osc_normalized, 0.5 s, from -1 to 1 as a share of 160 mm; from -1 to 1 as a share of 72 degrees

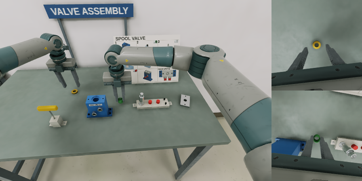R 620 29 47, 0 0 -100, -3 -100 0, 24. L 747 316 61, 0 0 -100, -2 -100 0, 68. Camera 140 -7 559, 72 -7 -69, -10 -99 0

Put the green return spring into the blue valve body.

[-0.136, 0.274, 0.616, 0.000, 0.000, 0.000, 0.71, 0.000, 0.000, 0.000, 0.000, 0.000, 0.000, -0.06]
